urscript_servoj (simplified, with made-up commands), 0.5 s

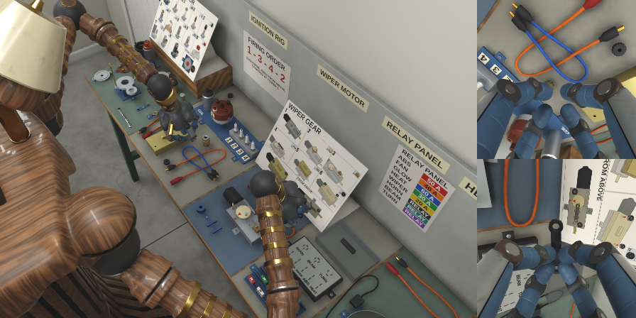R joints 68 68 -90 132 47 -93 102, 631 -279 162, 47 -3 -88, 64 -68 36, 10, tips 0 -15 177, 15 2 178, 2 15 178, -15 -2 178. L joints 60 98 -103 140 -110 73 -92, 522 221 159, 24 -1 -97, -97 -9 -24, 22, tips 0 20 179, 20 0 179, 0 -21 179, -21 0 178. Torso joints 374. Base. Camera 76 -760 1338, 35 51 -78, 81 -58 -1
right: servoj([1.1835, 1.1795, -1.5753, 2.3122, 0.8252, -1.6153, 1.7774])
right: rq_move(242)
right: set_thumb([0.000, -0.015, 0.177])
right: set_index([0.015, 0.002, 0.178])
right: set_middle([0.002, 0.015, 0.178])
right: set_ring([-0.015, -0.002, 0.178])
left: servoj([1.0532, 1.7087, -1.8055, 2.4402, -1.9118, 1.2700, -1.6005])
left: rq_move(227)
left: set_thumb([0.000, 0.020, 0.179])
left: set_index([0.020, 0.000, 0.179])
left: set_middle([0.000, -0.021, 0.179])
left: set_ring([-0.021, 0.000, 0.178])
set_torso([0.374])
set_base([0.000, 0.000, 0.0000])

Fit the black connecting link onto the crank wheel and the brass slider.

right: servoj([1.0159, 1.2469, -1.5647, 2.2054, 1.2124, -1.7213, 1.9335])
right: rq_move(255)
right: set_thumb([0.000, -0.012, 0.176])
right: set_index([0.010, 0.000, 0.175])
right: set_middle([0.000, 0.009, 0.175])
right: set_ring([-0.009, 0.000, 0.175])
left: servoj([1.0542, 1.7093, -1.8047, 2.4413, -1.9114, 1.2698, -1.6006])
